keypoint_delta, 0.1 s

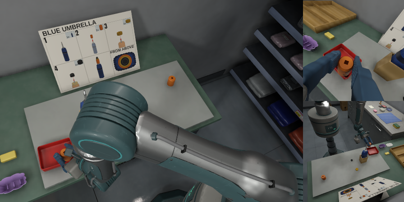R -212 883 309, -63 59 51, 63 -1 78, 33. Base. Camera 1015, 10 85 52, 99 -12 0

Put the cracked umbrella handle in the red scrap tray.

R463514519505499506493500492 B500500500
